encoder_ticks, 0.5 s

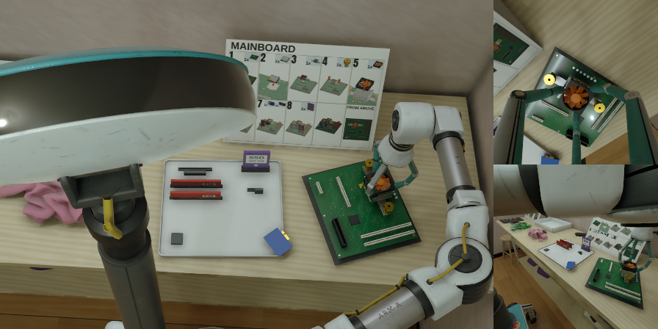R joints 113 56 -117 69 -76 82 -17, 630 -412 86, 0 1 -100, -89 -45 -1, 61, tips 0 -33 199, 33 21 199, -33 21 199. Torso joints 277. Base. Camera -144 -150 1472, 48 6 -88, 17 -99 3
3337,2682,713,2832,1182,2976,1857,61,0,-33,199,33,21,199,-33,21,199,277,0,0,2048

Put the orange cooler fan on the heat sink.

3329,2682,713,2832,1181,2967,1857,46,0,-26,198,7,14,193,-7,13,193,277,0,0,2048
